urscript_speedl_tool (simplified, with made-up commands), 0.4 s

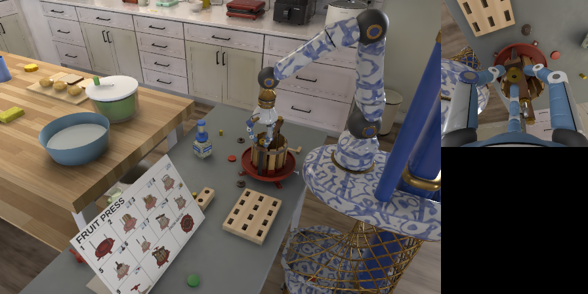R 155 700 960, -1 100 0, -29 0 96, 39, tips 0 -28 146, 24 13 147, -24 14 147. Base. Camera 1703, -1 61 79, 100 1 0

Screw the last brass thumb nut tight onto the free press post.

speedl(in_tool([0.002, 0.001, 0.000, 0.01, 0.00, -2.13]), a=5)
rq_move(185)
set_thumb([0.000, 0.000, 0.000])
set_index([0.000, 0.000, 0.000])
set_middle([0.000, 0.000, 0.000])
set_base([0.000, 0.000, 0.000])
